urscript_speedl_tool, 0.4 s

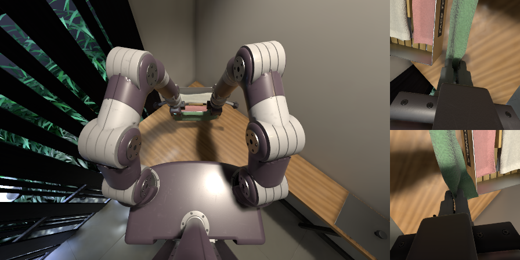R 101 677 451, -4 98 18, 0 -18 98, 8. L -91 678 448, 5 98 17, 0 17 -99, 11. Base. Head 0 63. Camera 1662, 0 89 45, 100 0 0

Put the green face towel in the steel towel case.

speedl(in_tool([-0.003, 0.146, -0.002, -0.06, 0.00, 0.01]), a=5) # right
rq_move(255) # right
speedl(in_tool([0.003, -0.146, -0.001, 0.05, 0.00, 0.00]), a=5) # left
rq_move(237) # left
set_base([0.000, 0.000, 0.000])
set_head([0.00, 0.00])
